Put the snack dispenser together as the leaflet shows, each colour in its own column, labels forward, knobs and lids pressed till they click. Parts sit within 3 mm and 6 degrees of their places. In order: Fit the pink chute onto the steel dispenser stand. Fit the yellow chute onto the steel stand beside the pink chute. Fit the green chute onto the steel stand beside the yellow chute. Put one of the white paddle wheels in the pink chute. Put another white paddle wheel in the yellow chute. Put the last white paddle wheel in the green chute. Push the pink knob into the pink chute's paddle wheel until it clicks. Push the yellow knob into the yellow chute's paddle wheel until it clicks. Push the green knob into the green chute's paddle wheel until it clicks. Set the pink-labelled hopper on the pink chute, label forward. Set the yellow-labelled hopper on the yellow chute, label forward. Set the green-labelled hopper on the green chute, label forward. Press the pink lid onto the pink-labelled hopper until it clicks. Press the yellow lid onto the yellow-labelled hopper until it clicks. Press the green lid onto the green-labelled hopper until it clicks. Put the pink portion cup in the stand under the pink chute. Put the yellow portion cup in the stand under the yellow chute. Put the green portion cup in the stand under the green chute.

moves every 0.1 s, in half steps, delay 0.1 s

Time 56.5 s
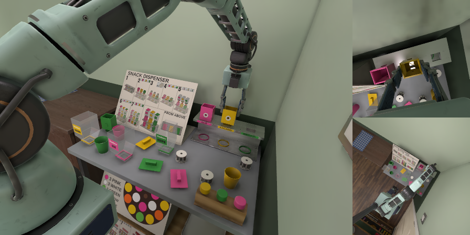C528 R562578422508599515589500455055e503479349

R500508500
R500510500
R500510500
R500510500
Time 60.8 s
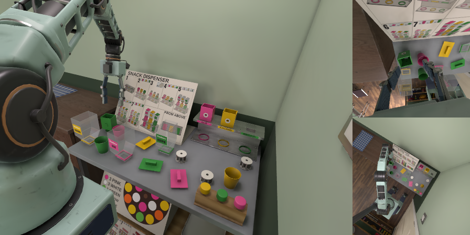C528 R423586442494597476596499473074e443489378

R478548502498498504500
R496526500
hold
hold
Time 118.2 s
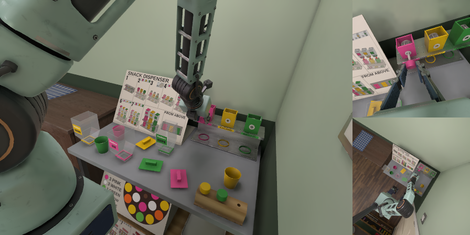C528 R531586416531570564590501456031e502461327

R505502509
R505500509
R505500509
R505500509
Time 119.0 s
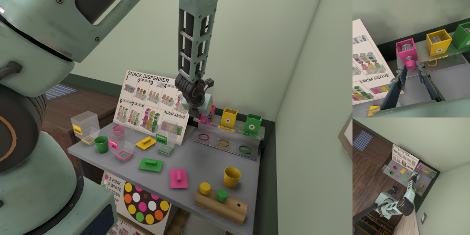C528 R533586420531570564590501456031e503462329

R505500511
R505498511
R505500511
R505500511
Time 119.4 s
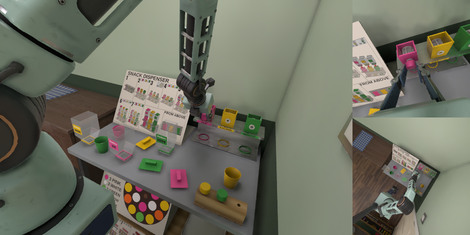C528 R534586422530571564590501456031e503463330

R505500511
R508500515
R510500517502498498500
R502502502500500500500
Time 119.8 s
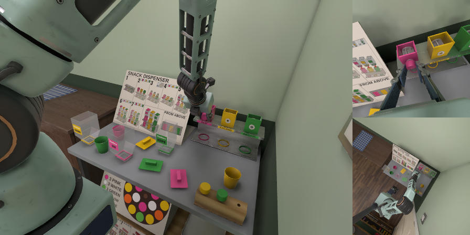C528 R534585422530571563590501456031e502463331

R500502500502500498500
hold
hold
hold
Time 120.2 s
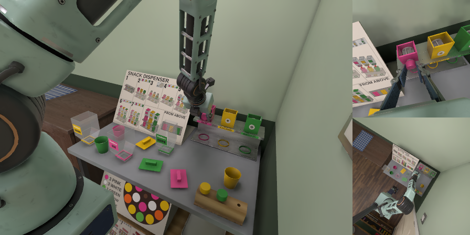C528 R534586422530571564590501456031e502463331

hold
R500500500
R498500496
hold
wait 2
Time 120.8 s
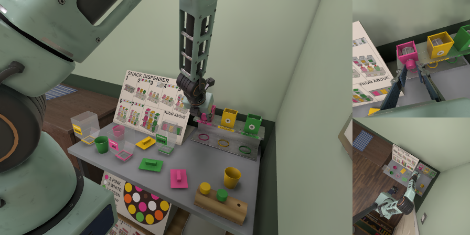C528 R534586421530571564590501456031e502463330

hold
hold
R498500498
hold
hold
R498500498500500500515
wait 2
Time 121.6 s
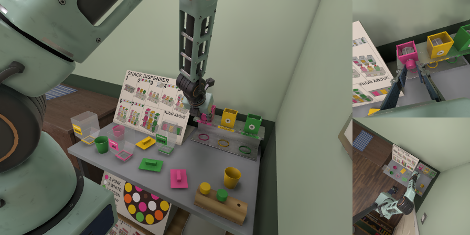C528 R533586421531570564590501456039e502463330

hold
hold
hold
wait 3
R490492479
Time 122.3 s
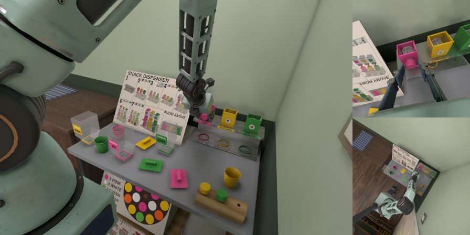C528 R533586421531570564590501456046e502463330

R479482453498496500500
R472478426486486498500
R472482408470474499500
R477492397460464500500
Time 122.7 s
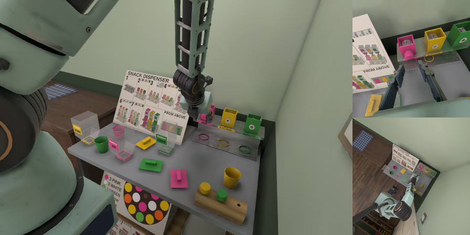C528 R528582407526577559594495465046e497454321

R484502388454458499500
R490510386450458499500
R494512389450456499500
R496512393450456497500
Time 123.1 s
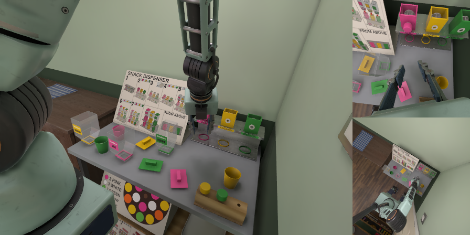C528 R526583383513593535599487499046e492448312

R498514389450456497500
R496514391450458497500
R496518393450458499500
R498528407452460499500
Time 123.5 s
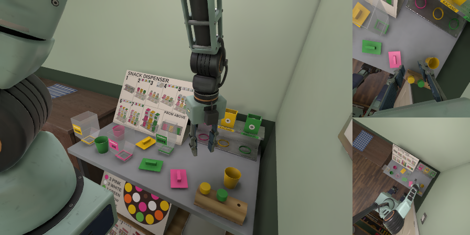C528 R526587356510600500592491539046e489447313

R500538424456464497500
R502542448466472496500
R501538470476482497500
R501524488488492499500
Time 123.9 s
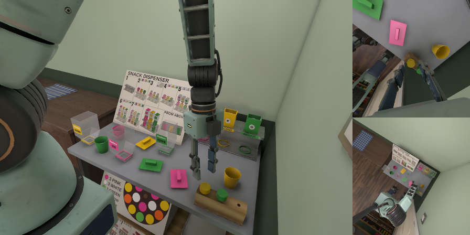C528 R526595347513597482584499555046e492452322

hold
hold
hold
hold
hold
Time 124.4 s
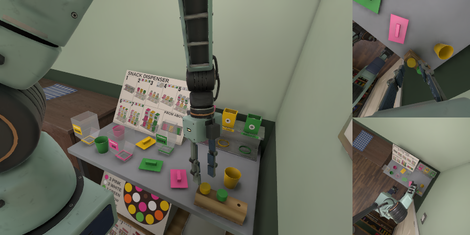C528 R526596347514597480583500556046e493452323

R504510496
R507522493498500500500
R507534491
R505542492
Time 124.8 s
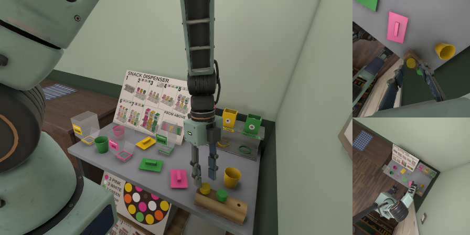C528 R527600346513597480583500556046e495455326

R505534494
R502520498
hold
hold
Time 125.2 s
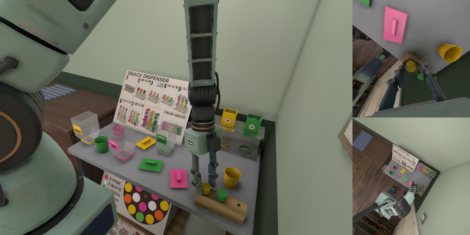C528 R528605345514597480583500555046e498458328

hold
R500500500500500500460
R500500500500500500460
R500500500500500500460
R500500500500500500467
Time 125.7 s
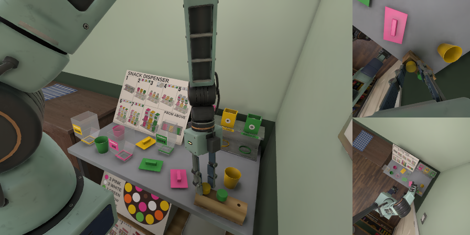C528 R528605345514597480583500556031e498458328

hold
hold
R500492500
R500480500
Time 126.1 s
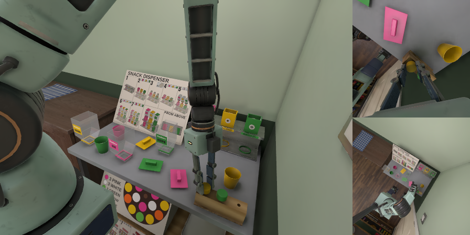C528 R528605345514597480583500556030e497458328

R500464500
R500450500
R502432500504502498500
R502414504513506491500
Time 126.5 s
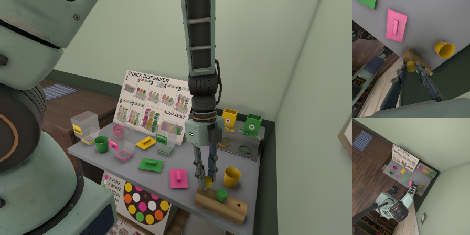C528 R528591345515597482584497555030e492451321

R506416515528512485500
R513442528542520481500
R520474540552526484500
R522492553558530488500
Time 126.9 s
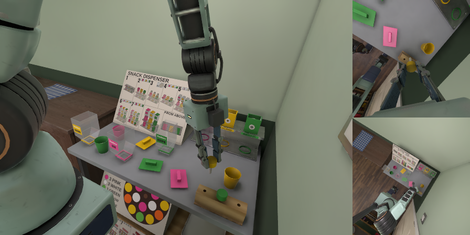C528 R530581351525597506588474539030e478441311

R526504559559530494500
R527512563559530498500
R529514562558530502500
R529516564560530507500
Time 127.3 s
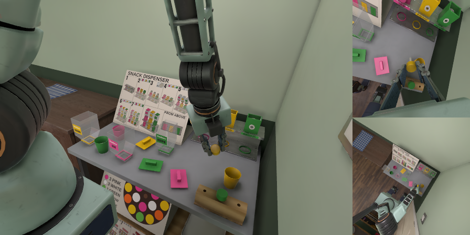C528 R536583364532586540593464504030e485444309

R529516564559528509500
R531516566561526509500
R529516568561524511500
R531518570561522511500
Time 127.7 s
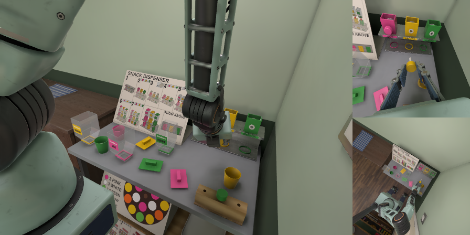C528 R542586378537565567593477471030e506457307

R532516574561518509500
R532514574560512505500
R527510563550506501500
R521506551538502500500
